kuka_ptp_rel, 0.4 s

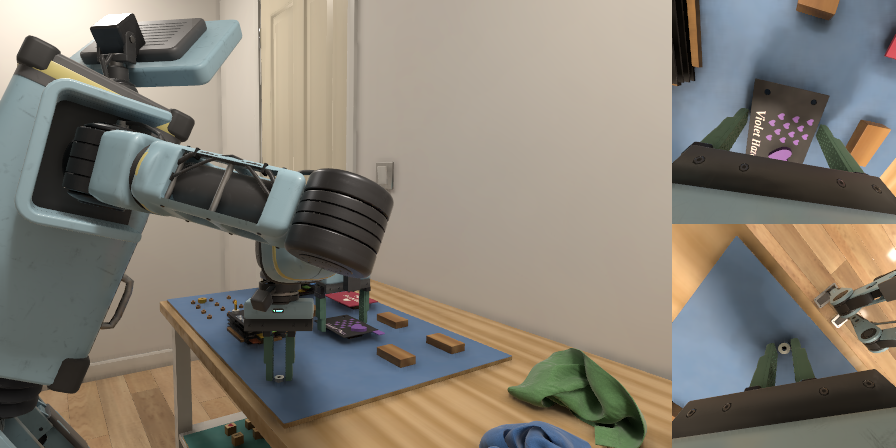R joints 99 59 -103 138 67 -85 23, 299 -251 23, -6 -10 -99, -86 51 0, 21. L joints 105 -10 -99 56 86 -79 -23, 520 -100 32, 1 1 -100, 100 -1 1, 96. Torso joints 427. Base. Camera -22 -947 358, 52 85 -11, 85 -53 1

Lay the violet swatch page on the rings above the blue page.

R: PTP_REL {A1 -0.04, A2 0.02, A3 -0.02, A4 -0.09, A5 -0.04, A6 0.06, A7 -0.09}
R: GRIP(0.0)
L: GRIP(78.5)
